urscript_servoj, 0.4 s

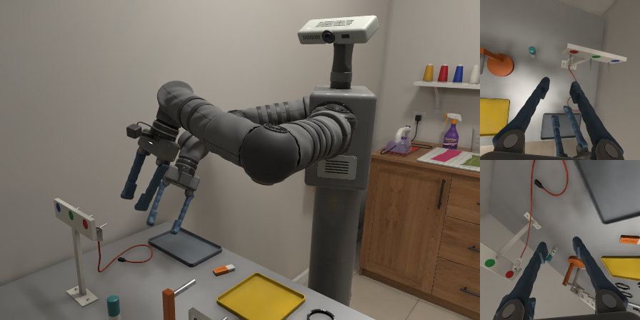R joints 79 -9 -91 79 -128 62 128, 473 323 140, 17 58 -80, -74 -45 -49, 56. L joints 100 79 -89 123 -146 116 66, 481 448 265, 35 26 -90, 85 -49 19, 46. Camera 49 1190 593, 22 -94 -27, -97 -24 1
servoj([1.3870, -0.1551, -1.5842, 1.3835, -2.2334, 1.0819, 2.2262]) # right
rq_move(139) # right
servoj([1.7532, 1.3723, -1.5472, 2.1513, -2.5506, 2.0218, 1.1521]) # left
rq_move(161) # left

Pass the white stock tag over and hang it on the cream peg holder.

servoj([1.3875, -0.1558, -1.5849, 1.3839, -2.2350, 1.0826, 2.2282]) # right
servoj([1.7684, 1.4379, -1.5125, 2.2628, -2.5415, 2.0210, 1.1833]) # left
